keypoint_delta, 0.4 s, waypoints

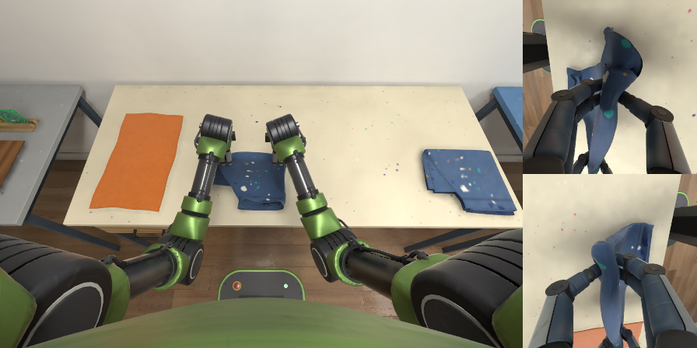R 58 770 449, 0 99 -12, -1 -12 -99, 5, tips 0 -14 143, 12 8 146, -12 9 145. L -125 771 453, 2 99 -12, -10 12 99, 6, tips 0 12 142, 12 -11 146, -12 -11 146. Base. Head 0 63. Camera 1724, 0 89 45, 100 0 0

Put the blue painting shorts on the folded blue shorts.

R500391377499499503498501513t500524487i500477487m500478489 L500391377499500503497502515t500479489i500522488m500522489
